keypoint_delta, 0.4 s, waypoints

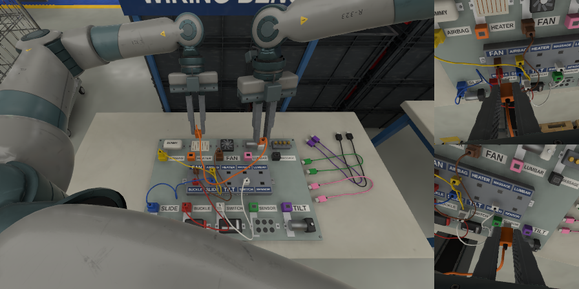R 125 407 286, 7 93 -35, 98 -1 17, 19. L -59 437 334, 3 86 -52, 100 0 5, 19. Base. Head 19 57. Camera 644, 0 84 54, 100 0 0

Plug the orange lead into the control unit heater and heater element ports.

R426584510510481466474481455 L435501520477498494514498498 B500500500
